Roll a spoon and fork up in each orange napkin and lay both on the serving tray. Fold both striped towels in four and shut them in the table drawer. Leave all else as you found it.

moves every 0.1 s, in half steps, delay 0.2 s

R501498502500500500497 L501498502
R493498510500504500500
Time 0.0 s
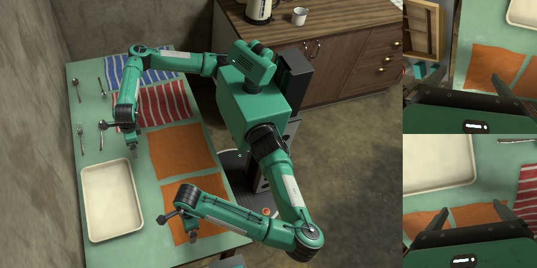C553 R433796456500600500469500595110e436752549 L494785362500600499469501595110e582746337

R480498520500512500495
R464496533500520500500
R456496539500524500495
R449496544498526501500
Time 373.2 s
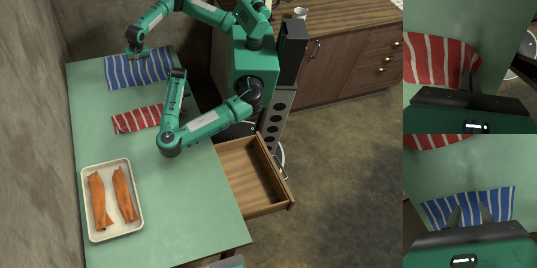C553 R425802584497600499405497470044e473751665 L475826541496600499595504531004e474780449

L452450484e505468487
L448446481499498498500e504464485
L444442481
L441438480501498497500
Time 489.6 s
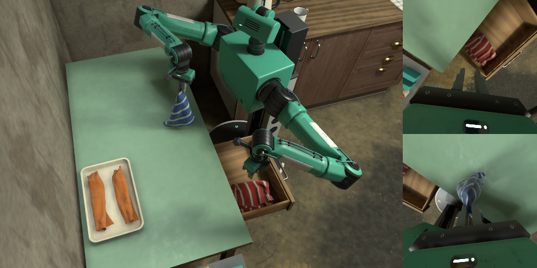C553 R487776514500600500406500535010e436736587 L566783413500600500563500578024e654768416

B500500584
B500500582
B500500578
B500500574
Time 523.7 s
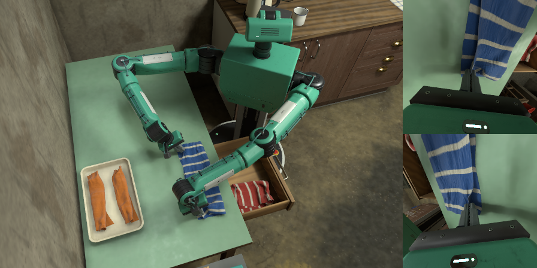C553 R485829473548587515417550474002e416766546 L507829393532595501591469529002e569769444

hold
hold
R503498501500500500510 L503498503501500502508
R503498501500500500516 L503498503501500502516
L505498502499500503500
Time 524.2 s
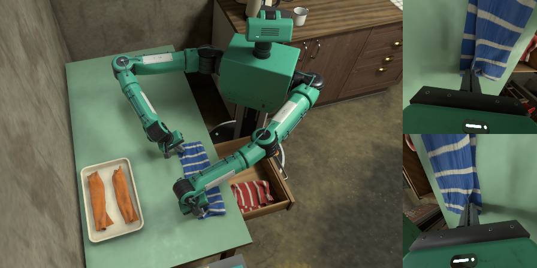C553 R485829473548587515417550473002e416766546 L508829393532595501591469529002e569769443

R500498500 L503494503499500503500
R489490496499500503500 L501484502500498509500
R480480494497500508504 L496472502499498518504
R476460491494500520500 L499452498498498525500
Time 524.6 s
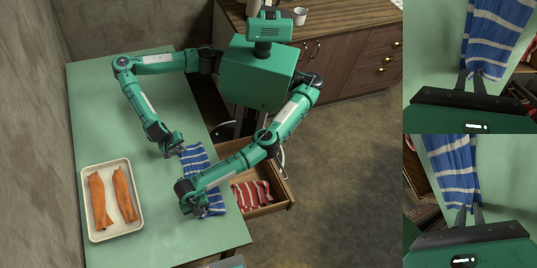C553 R485829473547587515418550473018e416765546 L508829393530595501591471529018e572768441

R478442490491500528504 L505434498499498529504e570458460
R492426491489500533500 L520420496501498532500e588450457
R504422494490500533500 L530418498501498532500e595458458
R507448497494500522500 L524444500501500522500
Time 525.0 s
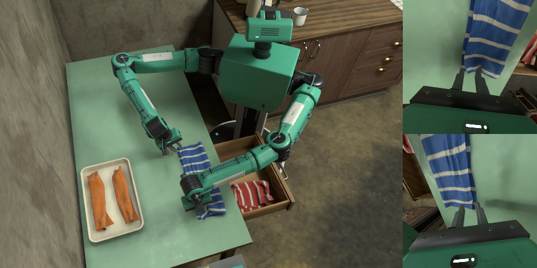C553 R480820471534593510411536471026e417759546 L507818393512599500595488530026e588759432

R504478498498500510500 L512476501
hold
hold
hold
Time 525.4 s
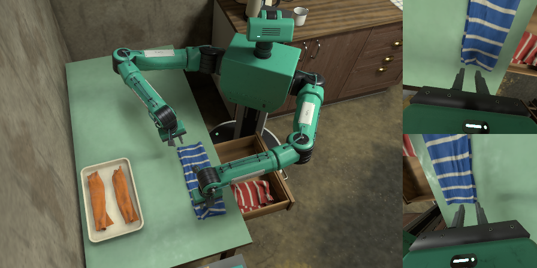C553 R481811470521597507407522470026e418754545 L511809392500600500595500530026e597755429

hold
R505498502 L504498500
L504500498
hold
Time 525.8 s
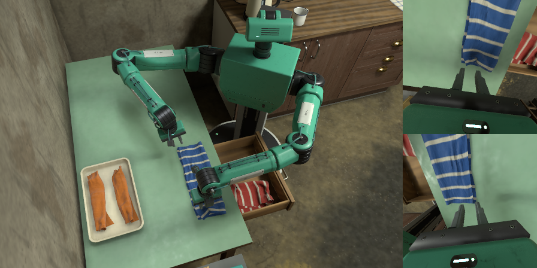C553 R480811470522597507407523470026e418754544 L511809392500600500595500530026e597755429

R503498501
hold
hold
R515478489498512510503 L534474503498500501504
R526460475495524518500 L566454501500500500506
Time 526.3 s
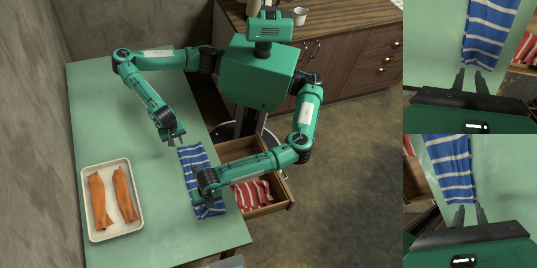C553 R481811470522597507407523470026e418754544 L511809392500600500595500530026e597756429

R536458467496530517500 L588450501
R533472466499532512500 L588464505
R527484462501534508500e524474450 L582476508500500500500e582484488
R526492460501534506503e526474449 L583482509e582486492
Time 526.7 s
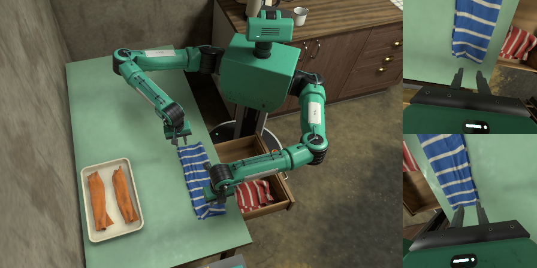C553 R487804464512599502401512489029e421748536 L526801393500600500595500530032e613751425

R528494459501534506500 L586484508e581490495
R529494461501534506500 L586486508500500500504
R526494460499532507500 L586486508
R526494460499532507503 L586486508
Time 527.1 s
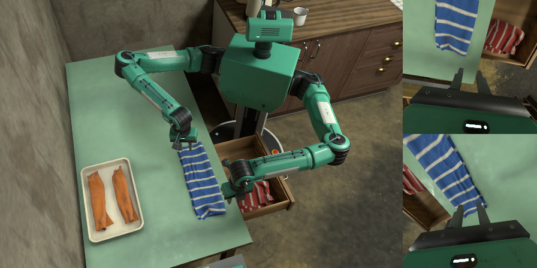C553 R492803456508600501401508514032e427743526 L543798394500600499595500530036e632749424

R526494460501534506500 L585486509
R526494460501534506500 L585486509502500499503e573496512
R525496458501532506500 L585486509e574496515
R525498456499532507500 L585486509e573498518
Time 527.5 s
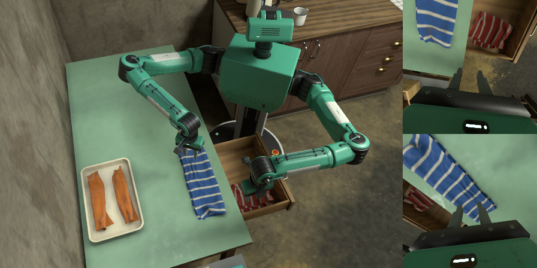C553 R497802447503600500407503537035e433740516 L561796396500600500595500531039e649749426

R527504451501534506500 L585486509
R527510447502534504503 L578488507
R529514441501534502500 L550490504
R528516440500532500503e548504446
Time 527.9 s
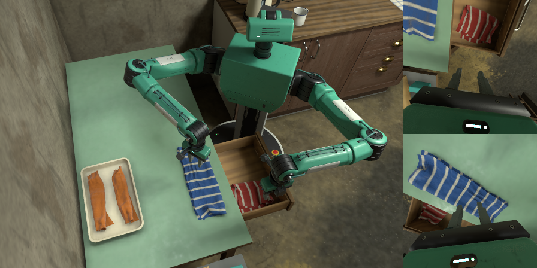C553 R503803437499600501419499558036e442738506 L578794397500600500595500531039e665749430

R525518439500532500500
R525516439499534503500 L497498503
R528516440499534503500
R530514439501532502500
